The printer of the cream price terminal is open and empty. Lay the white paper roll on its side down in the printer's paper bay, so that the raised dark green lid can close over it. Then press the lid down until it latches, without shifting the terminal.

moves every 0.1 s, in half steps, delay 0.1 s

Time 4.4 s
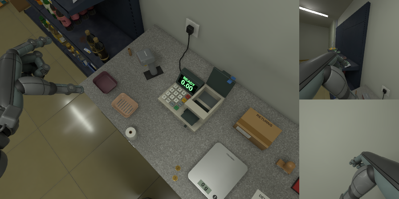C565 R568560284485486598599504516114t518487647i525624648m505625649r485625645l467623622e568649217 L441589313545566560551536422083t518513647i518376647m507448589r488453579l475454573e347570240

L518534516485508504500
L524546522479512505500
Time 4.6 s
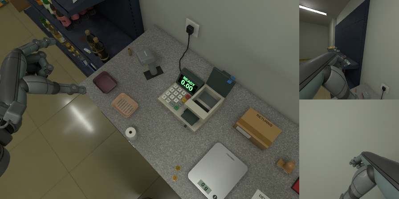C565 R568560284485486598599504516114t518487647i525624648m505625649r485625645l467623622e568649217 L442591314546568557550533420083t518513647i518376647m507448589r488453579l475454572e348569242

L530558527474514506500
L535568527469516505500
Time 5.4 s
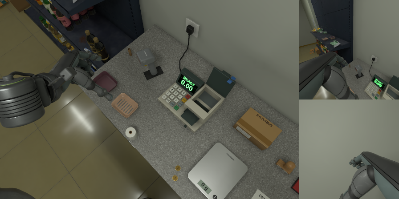C565 R568560284485486598599504516114t518487647i525624648m505625649r485625645l467623622e568649217 L455620323549586514530499404083t518513647i518376647m507448589r488453579l474454571e352576267

L532616518453522493500
L528618515453520490500
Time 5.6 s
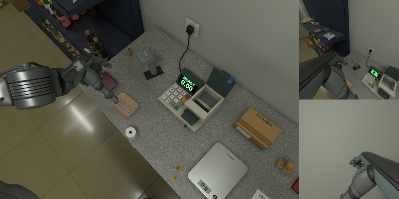C565 R568560285485486598599504516114t518487647i525624648m505625649r485625645l467623622e568649217 L458631324550586498523485404083t518513647i518376647m507448589r488453579l474454571e353582276

L523616512454518489500
L519614511456516486500
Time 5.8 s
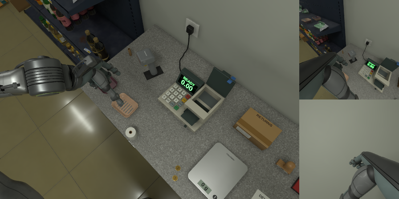C565 R568560285485486598599504516114t518487647i525624648m505625649r485625645l467623622e568649217 L461641325552583482516470406083t518513647i518376647m507448589r488453579l474454571e354589284

L513610509458514482500
L507606507461510482500e491594553
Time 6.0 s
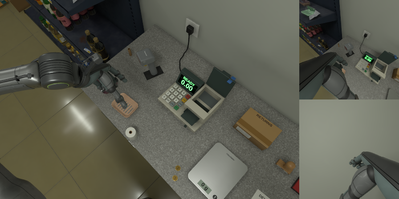C565 R568560284485486598599504516114t518487647i525624648m505625649r485625645l467623622e568649217 L463651326554578468510457410083t518513647i518376647m507448589r488453579l474454571e354596290

L500602507464506481500e491584540
L494594505466504483500e488572526
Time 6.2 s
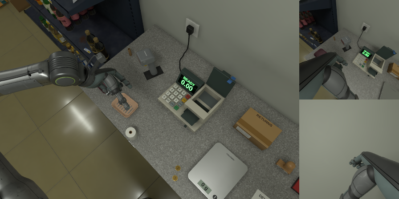C565 R568560285485486598599504516114t518487647i525624648m505625649r485625645l467623622e568649217 L464660327557570457504445416083t518513647i518376647m507448589r488453579l474454571e353606296

L492586501470502481500
L489580502473498483500
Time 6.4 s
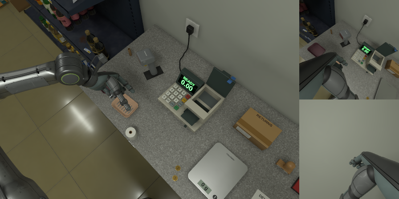C565 R568560285485486598599504516114t518487647i525624648m505625649r485625645l467623622e568648217 L464668327560562449500437423083t518513647i518376647m507448589r488453579l474454571e352612298

L486572502477496484500
L484564501481496486500
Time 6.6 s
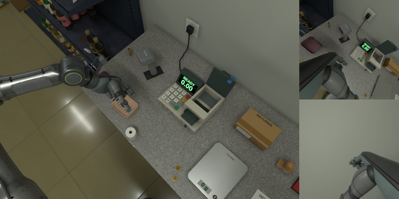C565 R568560284485486598599504516114t518487647i525624648m505625649r485625645l467623622e568649217 L464675327564554445497431428083t518513647i518376647m507448589r488453579l474454571e351617300

L484554501484496488500
L486542499487496491500
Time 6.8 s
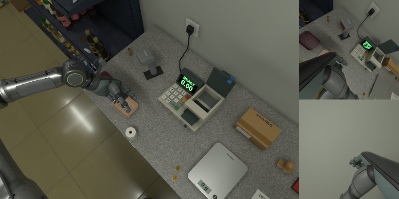C565 R568560285485486598599504516114t518487647i525624648m505625649r485625645l467623622e568649217 L463681328566548442494426433083t518513647i518376647m507448589r488453579l474454571e349623300

L487532498490496493500
L490520497495498494500
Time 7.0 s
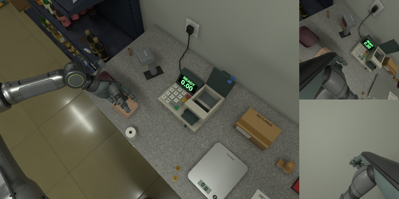C565 R568560285485486598599504516114t518487647i525624648m505625649r485625645l467623622e568649217 L462684328568543441493424436083t518513647i518376647m507448589r488453579l474454571e348629301

L494510495
hold
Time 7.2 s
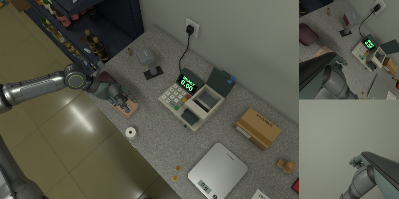C565 R568560284485486598599504516114t518487647i525624648m505625649r485625645l467623622e568649217 L462686329570541441492423437083t518513647i518376647m507448589r488453579l474454571e347630301

hold
hold
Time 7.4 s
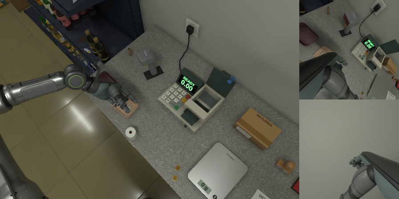C565 R568560284485486598599504516114t518487647i525624648m505625649r485625645l467623622e568649217 L462687329570540441491423437083t518513647i518376647m507448589r488453579l474454571e347631300

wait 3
L495498494506506499500t500499501i500501501
L493502490511514495500i500503502
